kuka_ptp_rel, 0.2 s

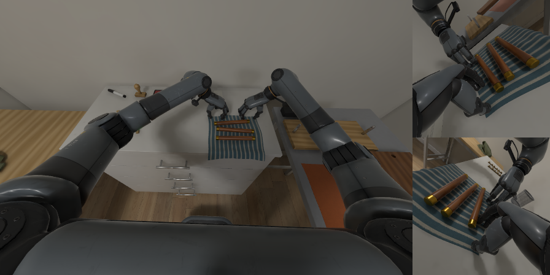R joints 43 40 -28 75 86 -84 -64, 623 -202 877, 1 0 -100, 3 100 0, 43, tips 17 17 124, 26 76 125, 6 76 124, -13 40 67. L joints 60 26 -54 72 86 -64 -41, 620 -34 877, 0 0 -100, -7 100 0, 42, tips 17 -17 124, 26 -75 125, 6 -76 125, -13 -41 67. Torso joints 651. Base. Head 2 55. Camera 120 3 1395, 58 2 -82, 3 -100 0

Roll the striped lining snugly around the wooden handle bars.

R: PTP_REL {A1 0.01, A2 -0.27, A3 -0.15, A4 -0.60, A5 -0.11, A6 0.21, A7 -0.43}
R: GRIP(43.1)
L: PTP_REL {A1 0.03, A2 -0.25, A3 -0.05, A4 -0.45, A5 0.02, A6 0.06, A7 -0.23}
L: GRIP(44.2)
L: SET_index({index_x 0.0, index_y -0.9, index_z -0.5})
